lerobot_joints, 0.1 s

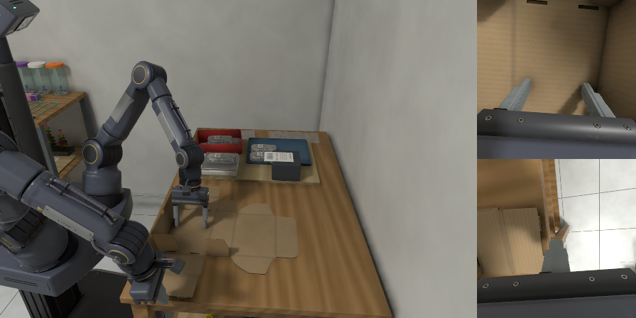R joints 9 25 0 101 -10 44 -10, 485 -256 36, 15 19 -97, 13 -98 -18, 0. L joints -10 35 9 105 -18 42 -52, 446 53 17, 3 -24 -97, -99 -12 0, 80. Torso joints 367. Base. Camera 791 -772 741, -19 85 -48, 98 22 0
{"right_j1.pos": 8.6, "right_j2.pos": 25.0, "right_j3.pos": -0.2, "right_j4.pos": 101.2, "right_j5.pos": -10.2, "right_j6.pos": 44.1, "right_j7.pos": -10.0, "right_grip.pos": 0, "left_j1.pos": -10.0, "left_j2.pos": 35.3, "left_j3.pos": 9.1, "left_j4.pos": 104.9, "left_j5.pos": -17.8, "left_j6.pos": 41.8, "left_j7.pos": -52.3, "left_grip.pos": 73, "t1.pos": 367.5, "forward.pos": 0.0, "left.pos": 0.0, "turn_left.pos": 0.0}

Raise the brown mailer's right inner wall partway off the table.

{"right_j1.pos": 12.1, "right_j2.pos": 25.7, "right_j3.pos": 0.7, "right_j4.pos": 100.2, "right_j5.pos": -7.7, "right_j6.pos": 44.2, "right_j7.pos": -14.2, "right_grip.pos": 0, "left_j1.pos": -11.5, "left_j2.pos": 37.0, "left_j3.pos": 9.0, "left_j4.pos": 104.0, "left_j5.pos": -17.9, "left_j6.pos": 41.1, "left_j7.pos": -50.7, "left_grip.pos": 73, "t1.pos": 367.0, "forward.pos": 0.0, "left.pos": -0.1, "turn_left.pos": 0.0}
